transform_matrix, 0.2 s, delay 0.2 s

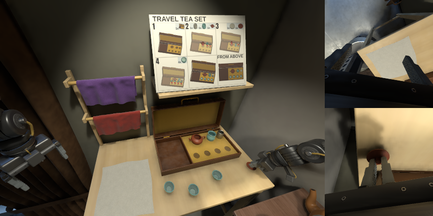R 367 -605 30, 38 15 -91, -37 93 0, 12. L 448 317 261, 0 0 -100, 75 -66 0, 110. Base. Head -14 35. Camera 136 -22 682, 79 -20 -58, -25 -97 0
right matrix: -0.849 -0.371 0.377 0.367 -0.340 0.929 0.150 -0.605 -0.406 -0.001 -0.914 0.030; gripper: 0.012
left matrix: 0.660 0.752 0.002 0.448 0.752 -0.660 0.005 0.317 0.005 -0.001 -1.000 0.261; gripper: 0.110
base: 0.000 0.000 0.000
head: -0.249 0.619

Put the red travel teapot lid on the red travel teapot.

right matrix: -0.849 -0.371 0.377 0.375 -0.340 0.928 0.149 -0.594 -0.405 -0.002 -0.914 0.062; gripper: 0.010
left matrix: 0.660 0.752 0.003 0.447 0.752 -0.660 0.005 0.317 0.005 -0.001 -1.000 0.261
